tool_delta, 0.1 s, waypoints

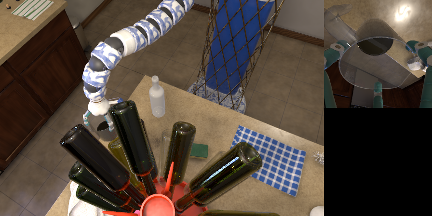R -313 927 496, -10 99 -13, -25 -16 -96, 111, tips 0 -63 147, 53 30 147, -56 33 147. Camera 1102, -4 86 51, 100 4 0

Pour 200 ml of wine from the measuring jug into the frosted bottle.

R497505471502501517485t501533497i456474490m543477494
